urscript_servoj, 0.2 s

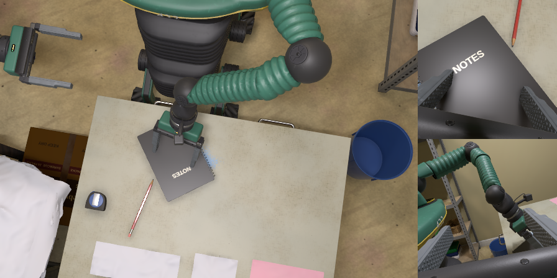R joints 61 51 27 108 40 90 34, 377 -197 282, -2 100 -7, 100 2 -5, 110. L joints 31 75 56 119 49 -51 97, 525 61 29, 49 -10 -87, -20 -98 0, 104. Torso joints 633. Camera 680 186 1346, -16 -3 -99, -18 98 0
servoj([1.0599, 0.8912, 0.4689, 1.8896, 0.6976, 1.5639, 0.5857]) # right
rq_move(0) # right
servoj([0.5435, 1.3113, 0.9767, 2.0781, 0.8549, -0.8818, 1.6932]) # left
rq_move(14) # left
set_torso([0.633])

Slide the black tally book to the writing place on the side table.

servoj([1.0588, 0.8923, 0.4690, 1.8870, 0.6982, 1.5647, 0.5878]) # right
servoj([0.5049, 1.3299, 0.9799, 2.0738, 0.8679, -0.9324, 1.7374]) # left
